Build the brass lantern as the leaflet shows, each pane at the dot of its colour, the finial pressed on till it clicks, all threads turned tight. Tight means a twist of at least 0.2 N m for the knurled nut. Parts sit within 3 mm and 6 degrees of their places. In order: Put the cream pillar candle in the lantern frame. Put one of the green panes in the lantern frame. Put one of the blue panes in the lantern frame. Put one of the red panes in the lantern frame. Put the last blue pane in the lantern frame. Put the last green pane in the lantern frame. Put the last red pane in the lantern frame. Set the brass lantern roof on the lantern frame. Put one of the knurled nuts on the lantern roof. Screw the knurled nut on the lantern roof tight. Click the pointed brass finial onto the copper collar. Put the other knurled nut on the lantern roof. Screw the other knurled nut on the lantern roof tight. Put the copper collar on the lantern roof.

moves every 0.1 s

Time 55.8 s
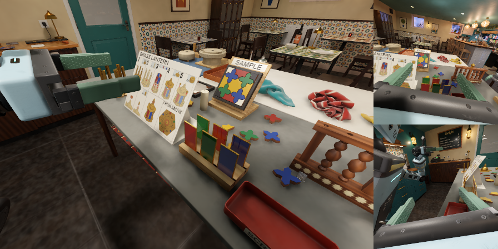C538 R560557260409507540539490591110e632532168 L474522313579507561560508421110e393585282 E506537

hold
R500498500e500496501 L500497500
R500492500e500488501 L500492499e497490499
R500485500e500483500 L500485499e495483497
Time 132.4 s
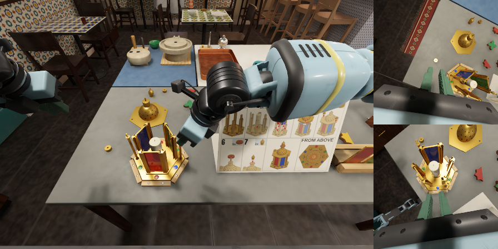C548 R500592315463591519547501588019e595529291 L417573327494591542599500515016e360540258 E500547

R565503505500527500500
R566504504499527499500
R565503504500526499500e543503468
R566504505500527499500e541503465
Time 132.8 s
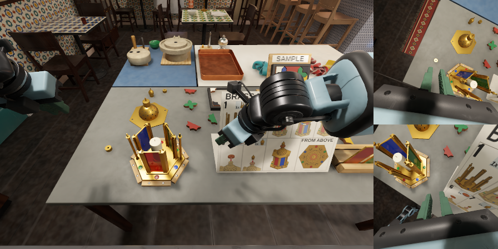C548 R529593316474591533579501562019e616530276 L417573327494591542599500515016e360540258 E500547

R566503504500527500500e538506462
R566503504500527500500e534507461
R567504503499527499500
R568503503499527499500
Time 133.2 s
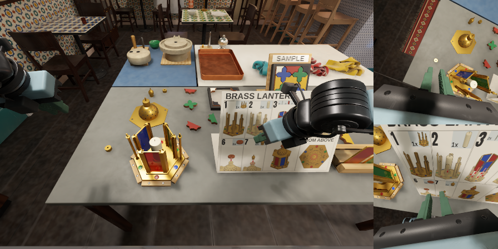C548 R558594317489591540597501525019e631533258 L417572327494591542599500515016e360540258 E500547

R567503503500527499503
R567504503500527499500e519510463
R568503503500527499500e515508466
R567503502500527500500e511509469
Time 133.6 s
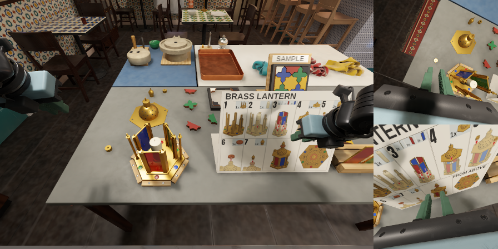C548 R588595318506591541599501483022e640538242 L417572327494591542599500515016e360540258 E500547

R567504501500528500500
R566502502500528499500
R567503501500528499500
R567503501500528499500
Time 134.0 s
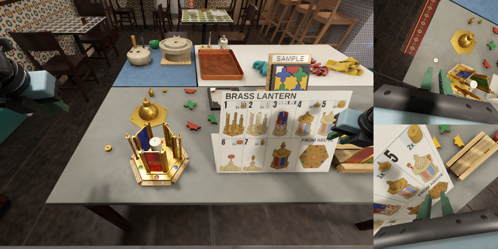C548 R618597317523591535583501444022e643543231 L417572327494591542599500515016e361540258 E500547

R566503500500528499503
R565503500500528500500
R566503500500528500500
R565502500500528499500
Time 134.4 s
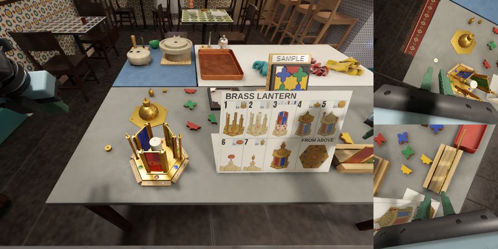C548 R647598316535591522551501414025e643544229 L417572327494591542599500515016e361540258 E500547

R564502500500528499500e498495513
R563502500500527499500e496492519
R561502500500526499500
R549502500500521499500
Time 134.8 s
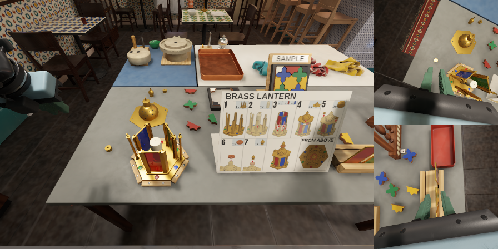C548 R675600315541591505511500401025e641542237 L417573327494591542599500515016e361540258 E500547

R534501501500515499500
R517499501501508499500
R504499502
hold
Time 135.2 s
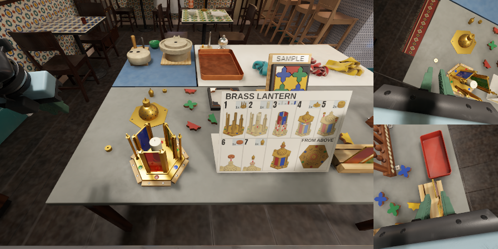C548 R684600315542591499497500400025e640541242 L417572327494591542599500515016e361540258 E500547

hold
R500500500
R500500500
R502504501
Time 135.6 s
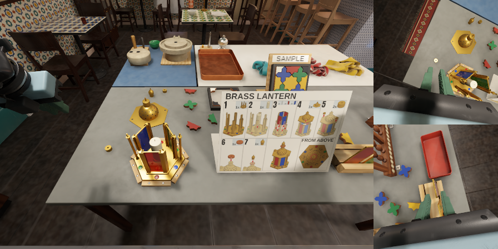C548 R685600315543591499497501400025e640541242 L417572327494591542599500515016e361540258 E500547

R506512502499500501500
R509519501
R511522501500500500500
R510520501
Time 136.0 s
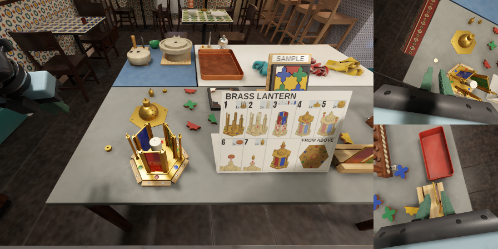C548 R689609315542591499497500400025e639543245 L417572327494591542599500515016e360540258 E500547

R508518500
R506513499
hold
hold
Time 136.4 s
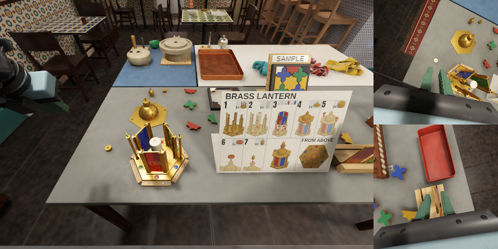C548 R691613315542591499497500400025e638545247 L417572327494591542599500515016e360540258 E500547

R500499500500500500475
R500500500
hold
hold
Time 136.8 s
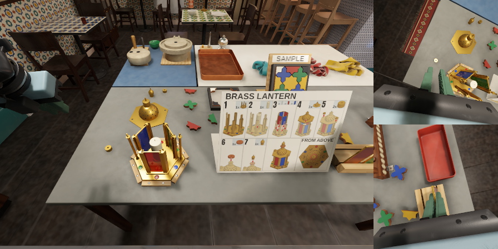C548 R691613315542591499497500400003e638545247 L417572327494591542599500515016e361540258 E500547

hold
hold
R500488500
R500474500
R500461500500499500500
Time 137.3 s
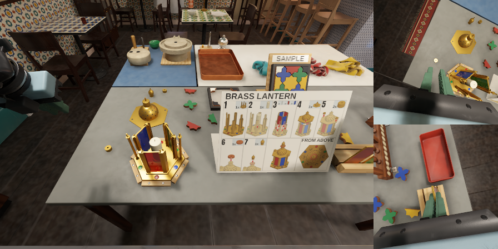C548 R691605315542591499498500400003e638544246 L417572327494591542599500515016e360540258 E500547

R500452500500497500500
R500444500500496500500e502483494
R499440500500496500500e501480497
R497439501500496500500
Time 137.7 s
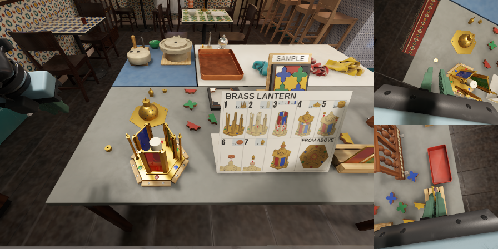C548 R690580315542591502504500400003e639537243 L417572327494591542599500515016e361540258 E500547

R492441501500495499500
R476451501499493499500
R459465500499492500500
R446481500500492500500
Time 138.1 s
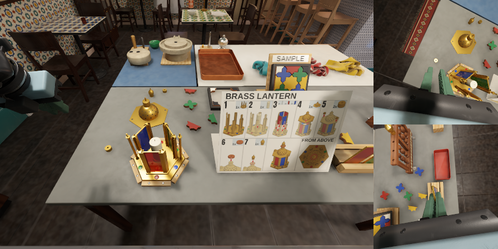C548 R677561316542590506515500401003e639532241 L417572327494591542599500515016e361540258 E500547

R440494501500492501500
R437501501500492501500
R437502501500492501500e500498498
R436502500499492501500e498494503
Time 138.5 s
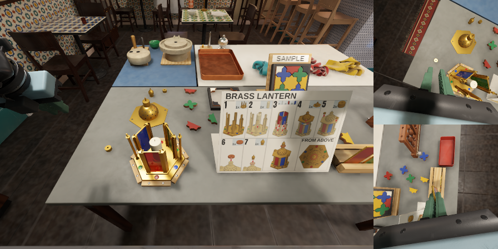C548 R653560317541590511526500403003e640532237 L417572327494591542599500515016e360540258 E500547

R436502500499492501500e497495507
R436502500500492501500e495494512
R436502501500492501500e493490515
R436502501499492501500e490486519
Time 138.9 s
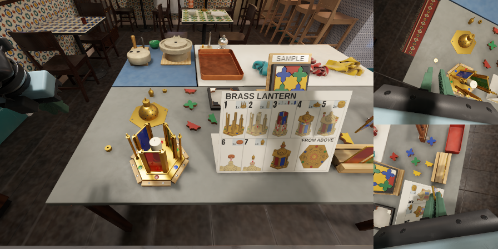C548 R622560318539590517539500408003e638529242 L417572327494591542599500515016e360540258 E500547

R436503501499492501500
R436503500500492501500
R435502500500492501500
R435502500499492501500e477483531
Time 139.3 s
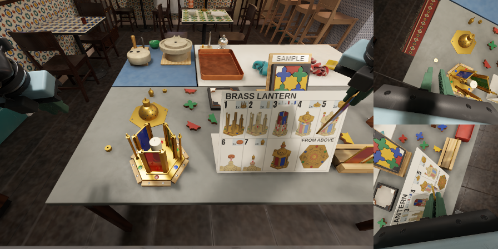C548 R594560318537590521550500413003e632523254 L417572327494591542599500515016e360540258 E500547

R436502500499492501500e473481531
R436502500500492501500e470482531
R437501500500492501500e466485532
R437501500500492500500e462486532
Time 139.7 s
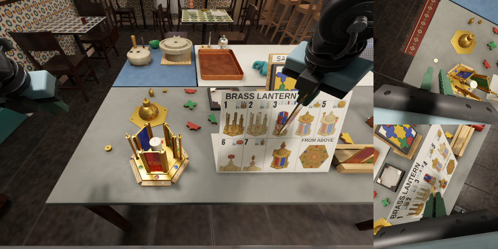C548 R566561319534591525560500420003e618515268 L417572327494591542599500515016e361540258 E500547

R436501501500492500500e458487531
R437500500500492501500e454488528
R437500500500492501500e453490525
R437501500500492500500e450492523
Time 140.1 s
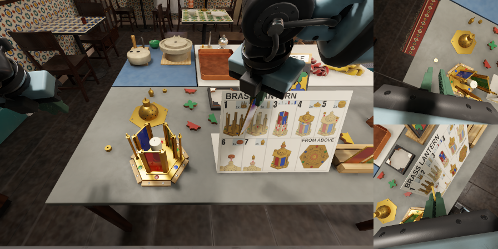C548 R538561320531591529569500428003e598509281 L417572327494591542599500515016e361540258 E500547

R437500500500491500500e449493519
R437500500500491501500
R438501500500492501500
R438500500500492500500
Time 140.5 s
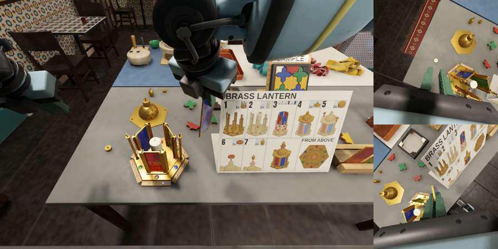C548 R511561321526591532578500437003e575508289 L417572327494591542599500515016e361540258 E500547

R438502500501492500500
R443510500501492500500
R452518500500492501500
R473524501500494501500
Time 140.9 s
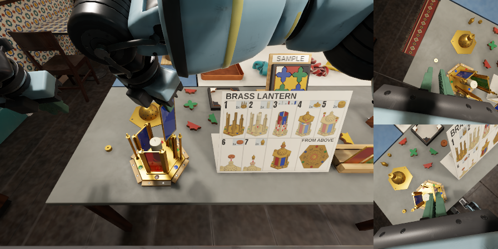C548 R489565321523591535584499446003e553511292 L417572327494591542599500515016e361540258 E500547

R492525501501497500500
R501516501
R502505500500499500500
hold
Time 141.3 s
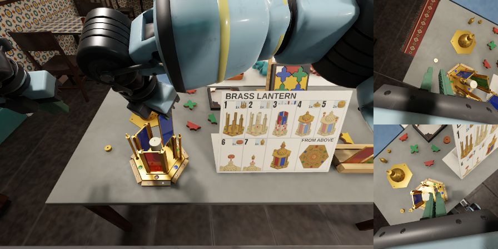C548 R487572321522591536586500449003e551514293 L417572327494591542599500515016e361540258 E500547

R500500500
R500501501
R499508502
R497514502499501500500
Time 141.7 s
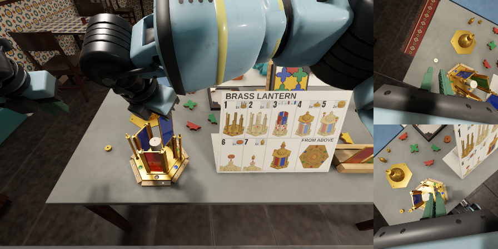C548 R487575322522591536586500449003e551515294 L417572327494591542599500515016e360540258 E500547

R498516502
R499516501
R500524500e499507502
R500534500e499514504
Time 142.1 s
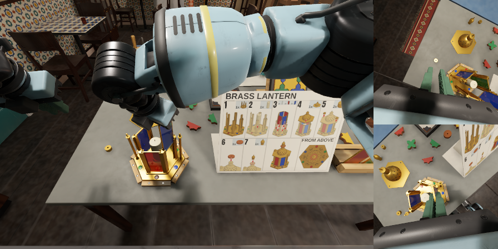C548 R486584322522591535585499448003e549519295 L417572327494591542599500515016e361540258 E500547

R500541500e497519505
R500543500e496521505
R500541500
R500538500
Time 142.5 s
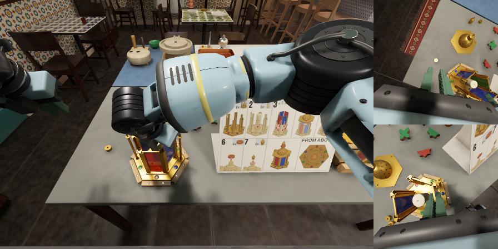C548 R486601322522591535585499448003e547528297 L417572327494591541599500515016e361540258 E500547

R500526501
R500518501
R500509501
hold
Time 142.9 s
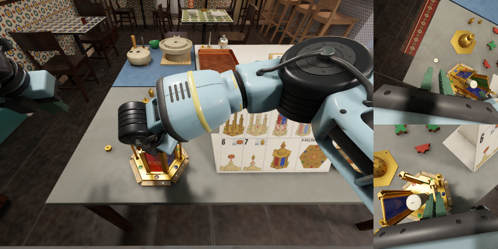C548 R486609322522591535585499448003e546533298 L417572327494591542599500515016e361540258 E500547

hold
R500500501500500500513
hold
R500500500
hold
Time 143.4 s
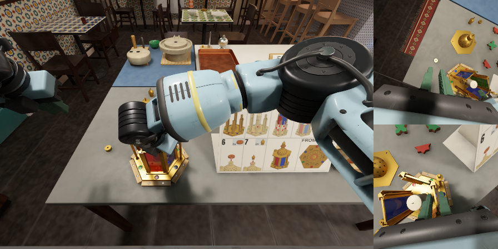C548 R486609322522591535585499448016e546533298 L417572327494591542599500515016e361540258 E500547

hold
hold
hold
R500486500
R502472500
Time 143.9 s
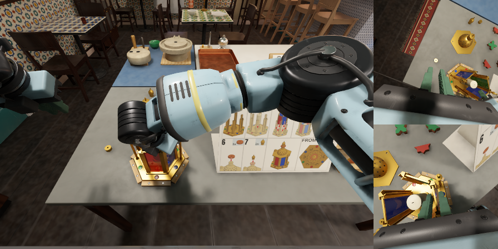C548 R486607322522591535585499448016e547532297 L417572327494591542599500515016e361540258 E500547

R512468500500502500500
R524474499500505500500
R542485500500508501500
R557496500500510501500
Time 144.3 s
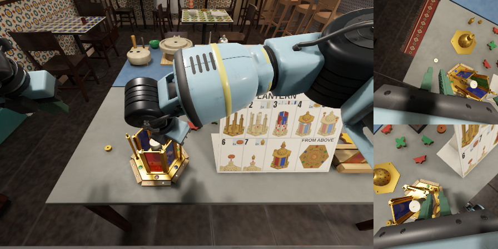C548 R497596321524591534582500442016e558525297 L417572327494591542599500515016e361540258 E500547

R564501500500511500500e554494497
R564502500499510500503e552495493
R563501500499510500500e555496489
R564502499499511500500e553497485
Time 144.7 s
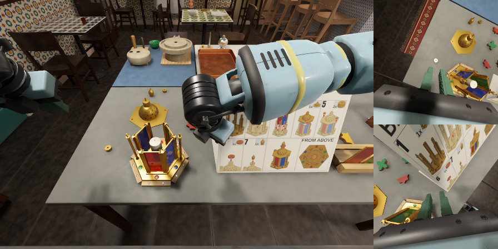C548 R525597321528591530572501430019e582523294 L417572327494591542599500515016e361540258 E500547

R563502499500511499500
R563501500500511499500
R563502499499511500500
R564501500500510500500
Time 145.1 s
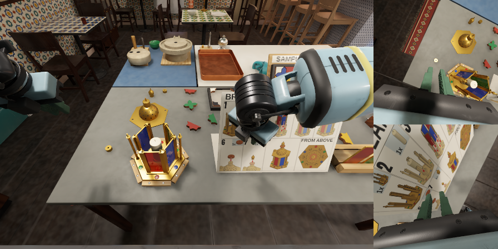C548 R553598320532592524559500419019e605525284 L417573327494591542599500515016e361540258 E500547

R564501500500510500500e544504468
R563501499500511500503e540505466
R562501499500511500500e538509465
R563501499500510500500e533511464
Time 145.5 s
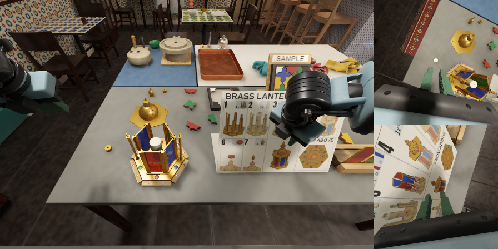C548 R581598319535592519545501411022e624527268 L417572327494591542599500515016e361540258 E500547

R564501499500510499500e529511464
R563501500500511499500e524512467
R562501500500511500500e521512468
R563501499500510500500e518511470
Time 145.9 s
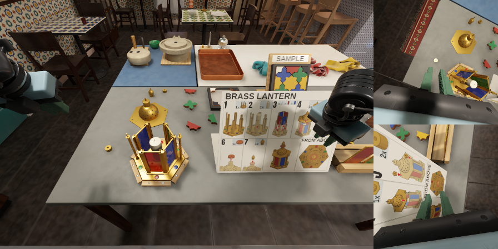C548 R609599318538592512530501405022e635533252 L417573327494591542599500515016e361540258 E500547

R563501499500510500500e514510473
R562502499500511500503e510509478
R562501499500511500500e507508483
R562501500500510499500e505508487
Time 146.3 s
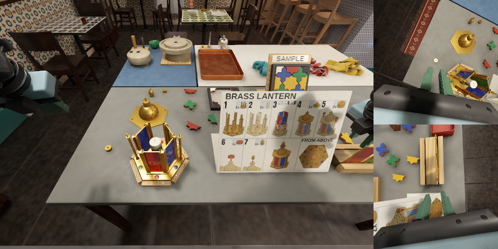C548 R637599317538592506514500401025e640537241 L417572327494591542599500515016e361540258 E500547

R561501500500510499500
R558501499500510500500
R547500499500508500500
R533500500500505499500
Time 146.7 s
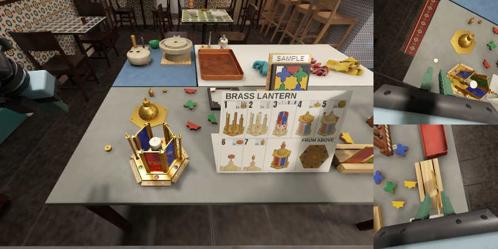C548 R662600315538592499500500400025e640539239 L417572327494591542599500515016e360540258 E500547

R516499501501502499500
R504500501
hold
hold
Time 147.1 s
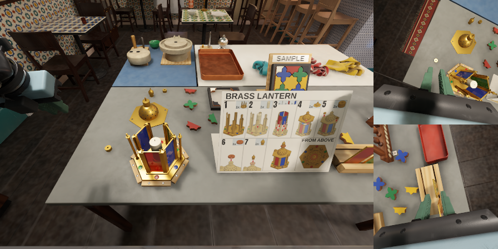C548 R666600315539592500498500400025e640539239 L417572327494591542599500515016e361540258 E500547

hold
R500500500
R502504500
R506512501
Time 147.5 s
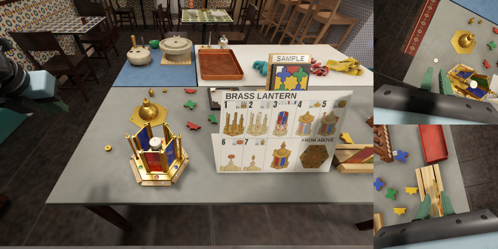C548 R667600315539592500498500400025e640539239 L417572327494591542599500515016e361540258 E500547

R509519502499501500500
R510522501
R509521500
R507518500
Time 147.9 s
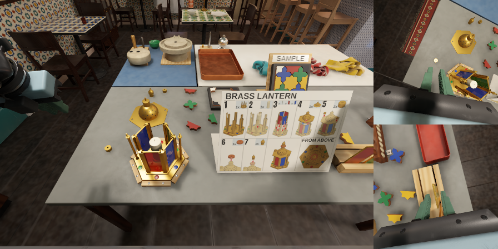C548 R671610316539592498497499400025e640541242 L417572327494591542599500515016e361540258 E500547

R505513500
hold
hold
R500499500501500500475
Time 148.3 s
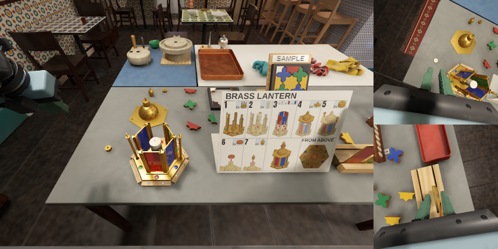C548 R672613316539592499497500400025e639542243 L417572327494591542599500515016e361540258 E500547

R500500500
hold
hold
hold
hold
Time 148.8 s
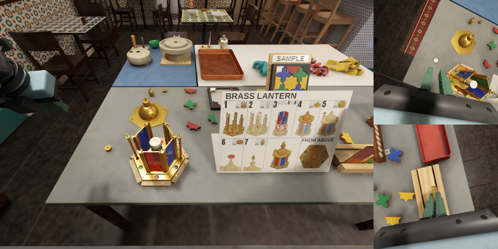C548 R672613315539592499497500400003e640542243 L417572327494591542599500515016e361540258 E500547

R500487500
R500473500500499500500
R500460500500497500500
R500451501500495500500
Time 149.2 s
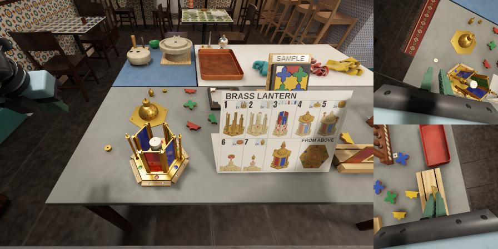C548 R672599316539592500501500400003e640540240 L417572327494591542599500515016e361540258 E500547

R500444501500493500500
R499440500500491500500
R496437500499491500500
R490440501499490500500
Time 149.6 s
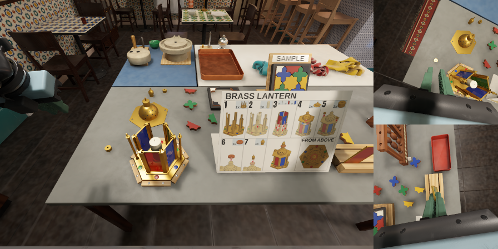C548 R671572316538592505514500401003e640536238 L417572327494591542599500515016e360540258 E500547

R472452502500487500500e498486498
R454467502500484499500
R444483501500483499500
R438496501500484501500
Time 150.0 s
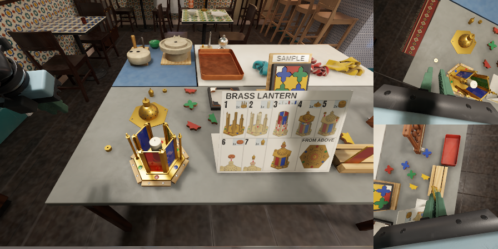C548 R650559317537592515537500407003e640532236 L417572327494591542599500515016e361540258 E500547

R436502501500484501500
R434502501499484501500
R434502501499484501500e495489510
R434501501500484500500
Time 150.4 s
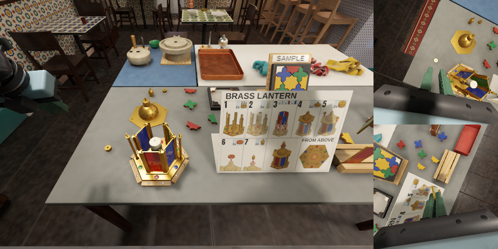C548 R622560318532592523559500419003e639530239 L417572327494591542599500515016e361540258 E500547

R434501501500484500500
R434503501499484501500
R433502501500484501500e486483523
R434501501500484501500
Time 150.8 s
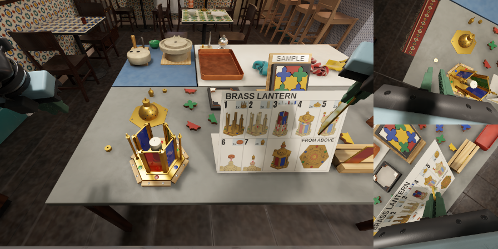C548 R596560319527592530575499434003e634523248 L417572327494591542599500515016e360540258 E500547

R434501500500484501500
R434502500500484501500
R434502501500484501500e471482531
R434501501499483501500e466482532
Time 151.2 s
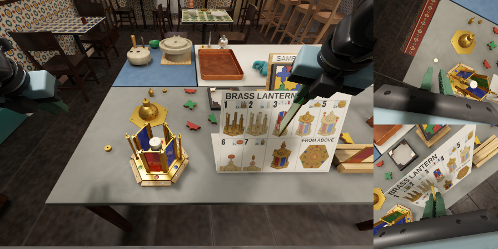C548 R564560320518592536590500457003e624516262 L417572327494591542599500515016e360540258 E500547

R434500500499484500500e465484531
R434501500500484501500e462487530
R434501500500484501500e459490529
R435500500500484501500e457491526
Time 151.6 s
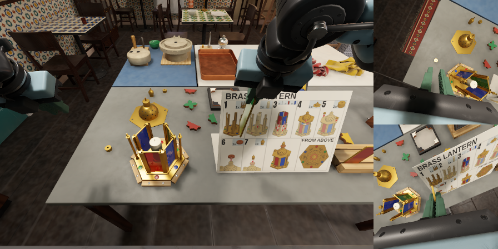C548 R535561321508592538598500480003e607510276 L417572327494591542599500515016e361540258 E500547

R434501499500483500500e454494525
R434500499501483500500e452495522
R434500500501484501500e452498519
R435500500500484501500e450500516
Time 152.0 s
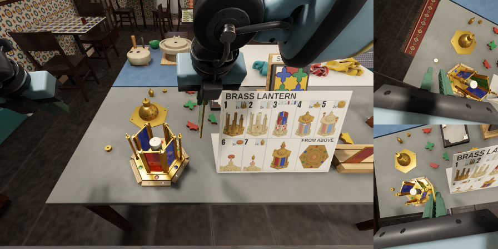C548 R506561321498592539600500505003e586507286 L417572327494591542599500515016e361540258 E500547

R436501499500484500500e450502513
R435500499501484501500e449502509
R435500499500484501500
R436501500500484500500
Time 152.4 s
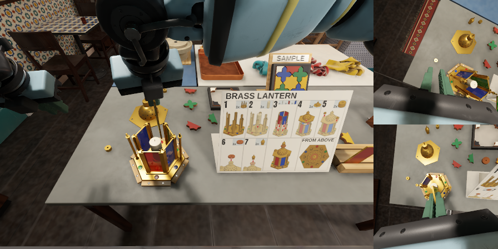C548 R477561321489592537596500530003e563508291 L417572327494591542599500515016e361540258 E500547

R441508500501484500500
R449518500501485501500
R471524500501489501500
R490526501500493501500
